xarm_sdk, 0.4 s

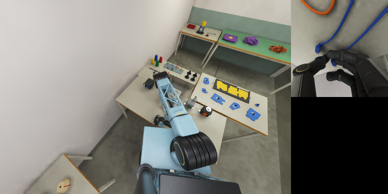R 405 113 11, 25 46 -85, -94 -9 -32, 14, tips 0 -43 176, 30 -20 144, 0 -5 166, -30 -22 139. Base. Camera 8 210 1211, 53 5 -85, 9 -100 0
arm.set_servo_cartesian([405.2, 112.8, 10.8, -159.4, 24.1, -76.1])
arm.set_gripper_position(81)
arm.move_thumb(0.0, -43.1, 176.0)
arm.move_index(30.3, -20.3, 144.5)
arm.move_middle(0.0, -5.3, 165.5)
arm.move_ring(-30.3, -22.2, 138.9)
base.move(0.0, 0.0, 0.0)

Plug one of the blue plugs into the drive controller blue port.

arm.set_servo_cartesian([406.2, 112.2, 9.8, -159.3, 24.4, -75.9])
arm.set_gripper_position(80)
arm.move_thumb(0.0, -43.0, 176.1)
arm.move_index(30.3, -22.3, 137.5)
arm.move_middle(0.0, -4.9, 165.9)
arm.move_ring(-30.3, -22.5, 138.9)
base.move(-0.1, 0.0, 0.0)
